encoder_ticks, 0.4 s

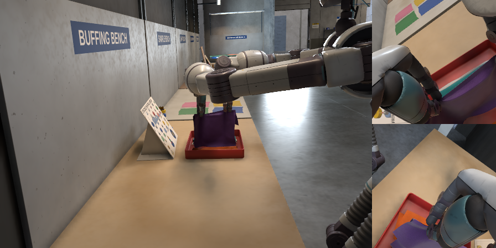R joints 97 68 -77 97 120 -81 -77, 617 -361 223, -1 -1 -100, -22 98 -1, 0, tips 22 51 151, 30 69 154, 6 67 153. L joints 102 -1 -84 64 88 -55 -17, 759 -329 201, 1 0 -100, -21 98 0, 0, tips 21 -52 152, 30 -70 154, 6 -67 152. Torso joints 490. Base. Camera 272 1367 586, 31 -92 -24, -95 -31 -5
3147,2826,1173,3153,3416,1123,1169,0,22,51,151,30,69,154,6,67,153,3208,2040,1093,2776,3049,1419,1858,0,21,-52,152,30,-70,154,6,-67,152,490,0,0,2048

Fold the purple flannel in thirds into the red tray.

3149,2822,1167,3169,3412,1138,1184,0,24,64,147,29,59,151,6,65,152,3203,2064,1094,2806,3043,1420,1865,0,23,-64,147,29,-61,151,6,-66,152,491,0,0,2048
